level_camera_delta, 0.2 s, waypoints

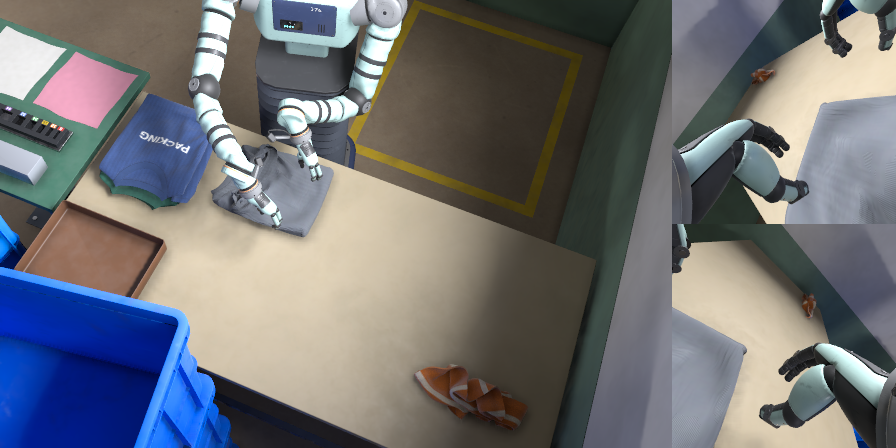R -112 1749 951, 0 100 0, 74 0 -67, 44, tips 13 11 104, 18 68 105, 4 68 105. L -1 1747 1113, 0 100 0, -63 0 77, 44, tips 13 -11 104, 18 -68 105, 4 -68 105. Base. Camera 2671, 4 88 47, 100 -5 0

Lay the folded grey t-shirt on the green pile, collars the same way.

R500500500500500500501t500500500m499500500 L500501500500500500499t500501500i500500500m500499500 B489471563
